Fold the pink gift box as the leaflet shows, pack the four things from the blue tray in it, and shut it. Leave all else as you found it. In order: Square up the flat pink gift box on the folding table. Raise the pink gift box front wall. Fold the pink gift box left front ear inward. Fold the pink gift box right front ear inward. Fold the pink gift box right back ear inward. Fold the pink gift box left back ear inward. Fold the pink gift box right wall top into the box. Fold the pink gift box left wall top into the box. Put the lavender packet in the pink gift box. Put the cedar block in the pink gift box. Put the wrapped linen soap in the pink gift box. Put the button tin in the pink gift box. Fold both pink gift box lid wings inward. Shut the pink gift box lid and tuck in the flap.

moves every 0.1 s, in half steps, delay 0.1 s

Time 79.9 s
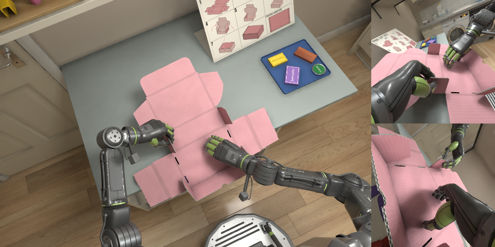C567 R509748323479586547412462530075t515502624i521592626m504592626r488594622l472593608e615734285 L467728326533594489425518436000t514454620i516443624m504442624r487440622l472443610e440700246

Rt499494499
hold
Rm500501500
hold
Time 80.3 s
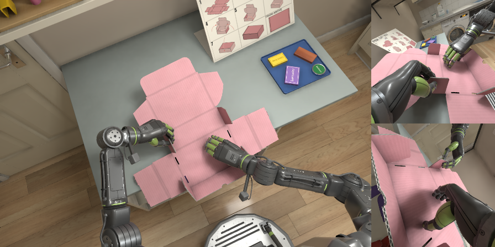C567 R509748323479586547412462530076t515501624i521592626m504592625r488594622l472593608e615734285 L466728326533594489425518436000t516454620i521443624m504442625r487440622l472443610e440700246

hold
R506520510498500498500m500501500
R503524514496500498500
R503526516488500493500 L502500500504500504500
R503528518478500489500t500499501i500501500m500502501 L502506498512498507500
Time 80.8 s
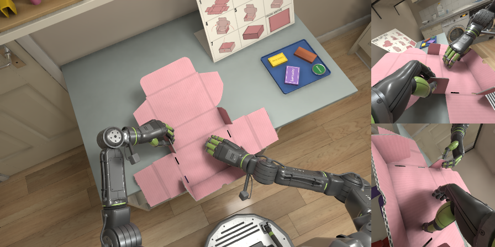C567 R509749323479588543412464530080t514497623i521592625m504592625r488594622l472593608e615734287 L467728326531594490425518436000t516454620i521443624m504442625r487440622l472443610e440700246

R501528520473500485500t501501501 L504510498518498509500
R503530518471502485500t501502501 L504514496518498511500
R503532516473502485500t501503501 L506514496518498511500
R503532514473502483500i500502500m500503502 L506514492518500511500t505472484m500511494l500501500
